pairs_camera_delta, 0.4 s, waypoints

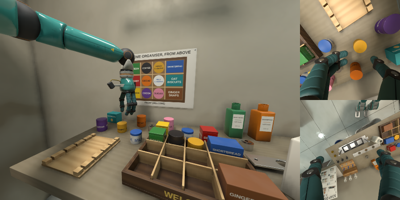R 470 -205 -36, 0 99 15, -76 -10 64, 126, tips 0 -75 146, 12 74 147, -12 74 147. L -102 51 456, 0 99 13, -63 -10 77, 56, tips 0 60 145, 12 -13 146, -12 -13 147. Base. Head 40 8. Camera 219, 0 -99 -14

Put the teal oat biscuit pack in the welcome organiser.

R: position x=+0 y=+0 z=+0 | L: position x=-98 y=-18 z=+119 rotation rx=+0.8 ry=-22.4 rz=-2.7 grip=+1 thumb thumb_x=+0 thumb_y=+0 thumb_z=+0 index index_x=+0 index_y=+0 index_z=+0 middle middle_x=+0 middle_y=+0 middle_z=-1 | base forward=+0 left=+0 turn_left=+0.0
